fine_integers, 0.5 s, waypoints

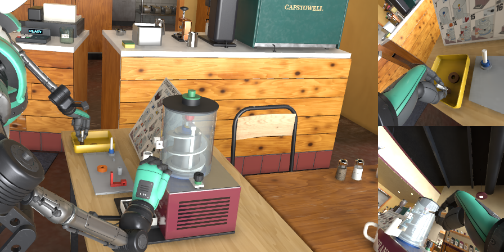R 414 -231 273, 55 83 -14, 8 11 99, 2, tips 15 36 124, 16 60 125, 7 45 62, -10 43 56, -22 42 51. L 320 515 49, 2 -3 -100, -71 -71 1, 2, tips 15 -35 125, 15 -61 125, 7 -43 69, -10 -40 61, -21 -40 55. Base. Camera 117 -1238 790, 32 88 -36, 95 -32 8
41412,-23059,27320,6185,20276,17713,234,1538,3555,12384,1551,6037,12526,666,4542,6221,-1007,4323,5569,-2190,4170,5074,31960,51476,4899,28847,-11935,386,209,1497,-3501,12461,1543,-6077,12549,678,-4344,6851,-985,-3997,6061,-2092,-3980,5464,0,0,0

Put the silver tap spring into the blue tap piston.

41404,-23091,27375,6364,20319,17651,0,1654,4722,11990,1774,4773,12084,661,4550,6225,-1020,4350,5554,-2150,4170,5069,31960,51476,6899,28846,-11933,387,0,1520,-4273,12258,1639,-5328,12341,682,-4349,6456,-990,-4002,5835,-2083,-3983,5311,2,-1,-4
